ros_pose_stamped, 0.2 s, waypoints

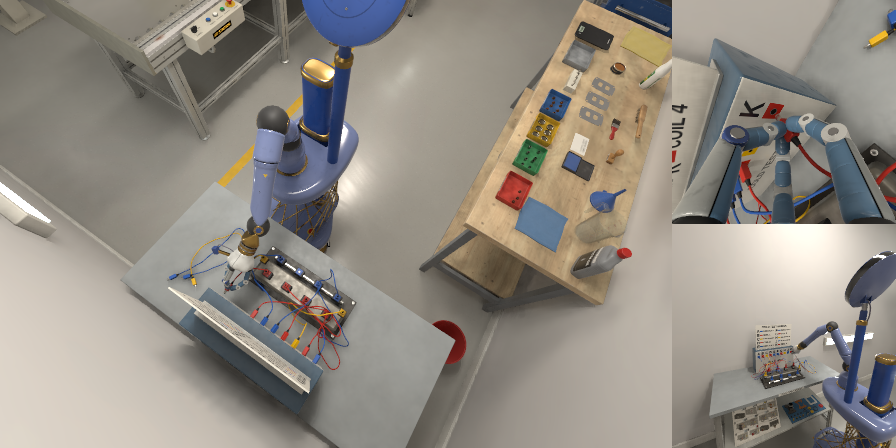R 643 174 200, 79 0 -61, -61 1 -79, 4, tips 0 -5 143, 12 4 145, -12 5 145. Base. Camera 665 532 1315, -35 -15 -92, -54 84 7
pose: {position: {x: 0.6435, y: 0.1739, z: 0.2003}, orientation: {x: -0.630, y: 0.640, z: -0.310, w: 0.313}}
gripper: {position: 0.0043}
thumb: {thumb_x: 0.0000, thumb_y: -0.0053, thumb_z: 0.1432}
index: {index_x: 0.0117, index_y: 0.0044, index_z: 0.1452}
middle: {middle_x: -0.0116, middle_y: 0.0049, middle_z: 0.1453}
base: {forward: 0.0000, left: 0.0000, turn_left: 0.000}

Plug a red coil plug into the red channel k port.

pose: {position: {x: 0.6494, y: 0.1736, z: 0.2002}, orientation: {x: -0.626, y: 0.640, z: -0.314, w: 0.316}}
gripper: {position: 0.0133}
thumb: {thumb_x: 0.0000, thumb_y: 0.0032, thumb_z: 0.1387}
index: {index_x: -0.0193, index_y: -0.0047, index_z: 0.1232}
middle: {middle_x: 0.0194, middle_y: -0.0052, middle_z: 0.1223}
base: {forward: 0.0001, left: 0.0000, turn_left: 0.000}
